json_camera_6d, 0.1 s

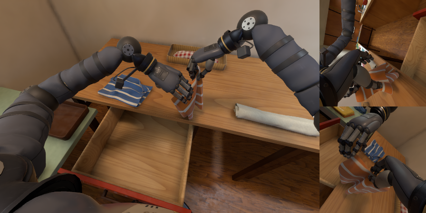R 149 -115 545, -1 62 79, -97 -20 15, 0, tips 18 44 122, 22 60 125, 4 59 125, -12 55 122, -27 56 109. L 60 -43 515, 45 34 83, -70 -45 56, 78, tips 15 0 125, 21 -93 126, 4 -94 125, -12 -94 121, -27 -93 108. Base. Head 15 52. Camera 1407, 0 -62 -79
{"right": {"position": [0.149, -0.115, 0.545], "rotation": [-0.250, 0.759, -0.601, -0.968, -0.203, 0.146], "gripper": 0.000, "thumb": [0.018, 0.044, 0.122], "index": [0.022, 0.060, 0.125], "middle": [0.004, 0.059, 0.125], "ring": [-0.012, 0.055, 0.122], "little": [-0.027, 0.056, 0.109]}, "left": {"position": [0.060, -0.043, 0.515], "rotation": [-0.564, 0.825, -0.039, -0.695, -0.448, 0.562], "gripper": 0.078, "thumb": [0.015, 0.000, 0.125], "index": [0.021, -0.093, 0.126], "middle": [0.004, -0.094, 0.125], "ring": [-0.012, -0.094, 0.121], "little": [-0.027, -0.093, 0.108]}, "base": [0.000, 0.000, 0.000], "head": [0.261, 0.907]}

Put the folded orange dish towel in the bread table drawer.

{"right": {"position": [0.149, -0.115, 0.545], "rotation": [-0.251, 0.759, -0.601, -0.968, -0.204, 0.146], "gripper": 0.000, "thumb": [0.019, 0.063, 0.112], "index": [0.021, 0.045, 0.119], "middle": [0.004, 0.052, 0.122], "ring": [-0.012, 0.055, 0.121], "little": [-0.027, 0.057, 0.109]}, "left": {"position": [0.072, -0.038, 0.524], "rotation": [-0.563, 0.825, -0.038, -0.733, -0.478, 0.484], "gripper": 0.084, "thumb": [0.015, 0.003, 0.125], "index": [0.021, -0.096, 0.126], "middle": [0.004, -0.097, 0.125], "ring": [-0.012, -0.097, 0.121], "little": [-0.028, -0.097, 0.106]}, "base": [0.000, 0.000, 0.000], "head": [0.260, 0.908]}
